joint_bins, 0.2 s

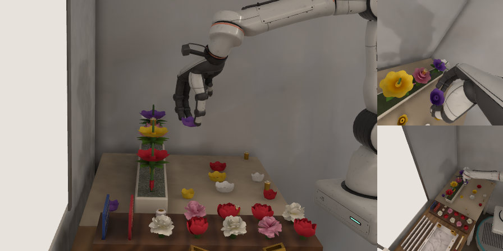R joints 10 2 106 -60 75 64, 553 -208 221, 0 0 -100, 17 -98 0, 51, tips 21 29 177, 34 101 178, 9 101 178, -14 58 87, -30 57 78. Torso joints 430. Base. Camera 1030 1157 553, -32 -92 -24, -95 31 5

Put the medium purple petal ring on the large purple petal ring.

143 139 104 133 130 106 67 128 128 128 128 128 128 128 128 128 128 128 128 128 128 128 128 128 128 128
